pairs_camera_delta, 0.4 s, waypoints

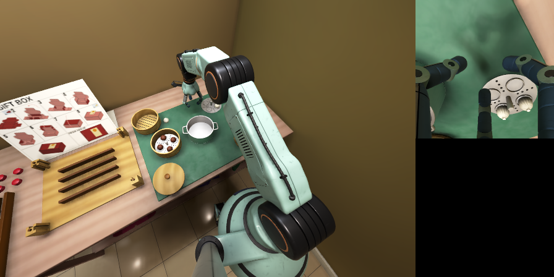R -92 -219 834, 0 48 88, 63 -68 38, 50, tips 0 -33 147, 29 17 147, -28 16 147. Base. Camera 705, 0 -49 -87

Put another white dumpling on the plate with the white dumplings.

position x=-130 y=+69 z=-29 rotation rx=-0.1 ry=-9.9 rz=-17.9 grip=-1 thumb thumb_x=+0 thumb_y=+0 thumb_z=+0 index index_x=+1 index_y=+0 index_z=+0 middle middle_x=+0 middle_y=+0 middle_z=+0 | base forward=+0 left=+0 turn_left=+0.0
